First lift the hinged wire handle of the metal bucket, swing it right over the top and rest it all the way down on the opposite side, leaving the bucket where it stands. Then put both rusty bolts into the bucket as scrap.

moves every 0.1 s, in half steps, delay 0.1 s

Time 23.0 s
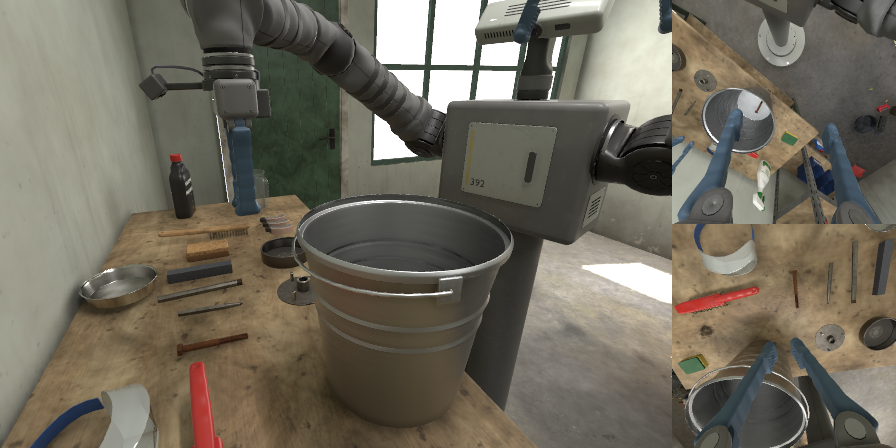C521 R465541366500600500463500593023e497481443 L574487360499600500579501438124e642460330

R431612516
R441618513
R454622509
R460626508
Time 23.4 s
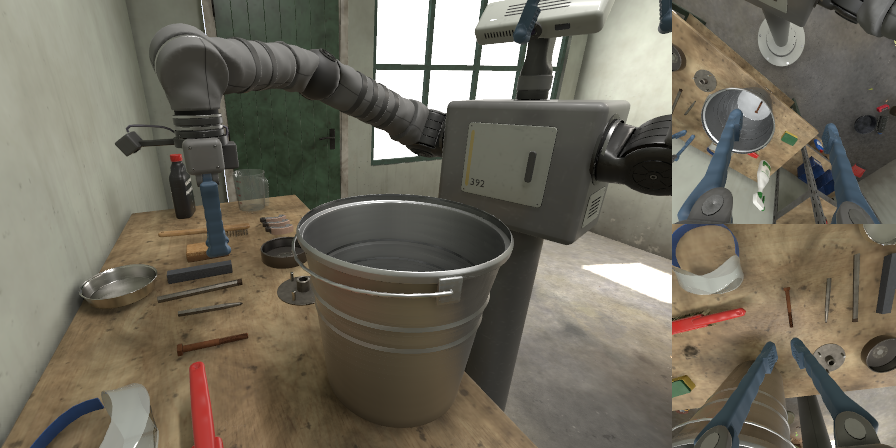C521 R452560369500600500464500593023e489493443 L574487360499600500579501438124e642460330

R465628507
R467624505
R473604504
R481578503
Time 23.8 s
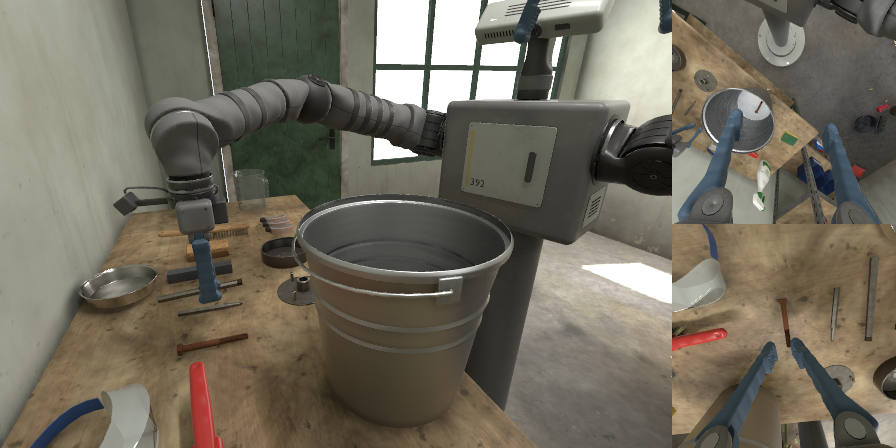C521 R445581370500600500464500593023e485505443 L574487360499600500579501438124e642460330

R490548502
R494526501
R496512499500500500500
hold
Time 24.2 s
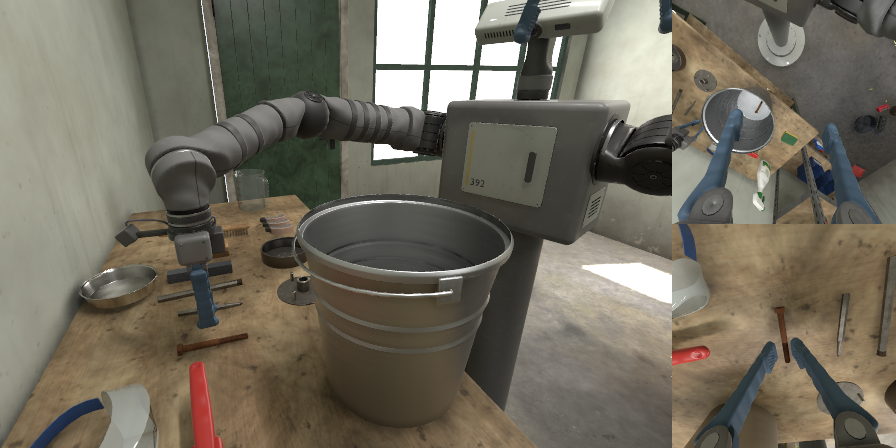C521 R443591370500600500464500593023e484512442 L574487360499600500579501438124e642460330

hold
hold
R500526498500502500500
R502554498500504500500
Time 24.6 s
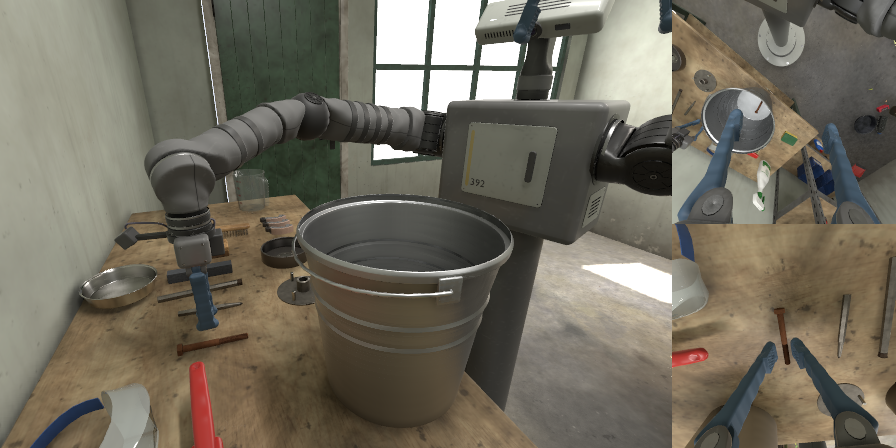C521 R443592370500600500464500593023e484513441 L574487360500600500579501438124e642460330

R502568498
R500562498
R500546498
R500532498
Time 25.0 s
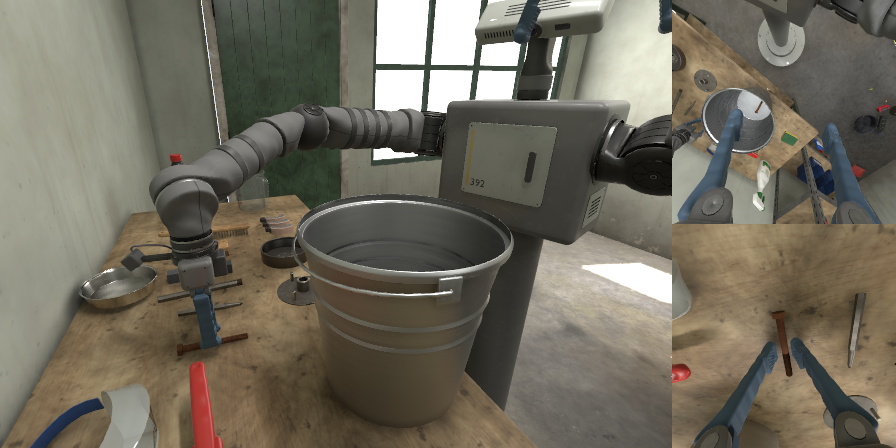C521 R443603370500600500465500594023e484518440 L574487360499600500579501438124e642460330

R500516498
R500508500
hold
R500500500500500500478
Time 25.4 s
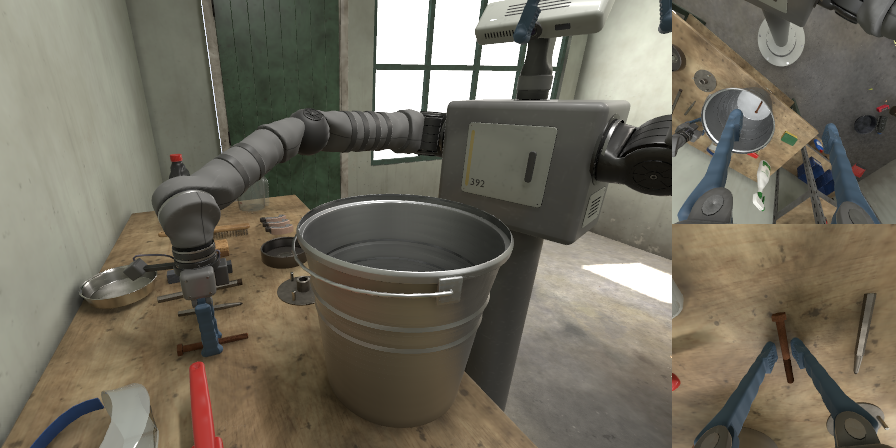C521 R443606370500600500465500594023e484521440 L574487360499600500579501438124e642460330

hold
hold
hold
hold
hold
